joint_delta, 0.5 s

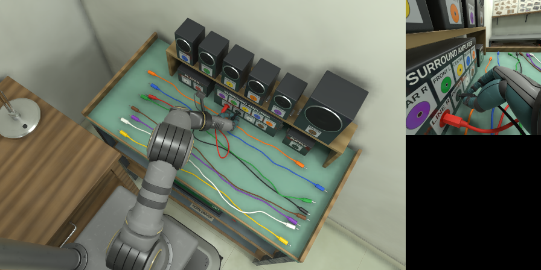R joints -9 52 15 101 81 -64 27, 577 33 37, 76 -7 -64, -5 -100 5, 2, tips 13 28 104, 14 48 105, 6 38 53. Torso joints 589. Base. Camera 111 -148 1062, 32 21 -92, 56 -83 0

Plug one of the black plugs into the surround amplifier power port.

R480516471537401480641498t502513495i502487495m500500500 B500500500
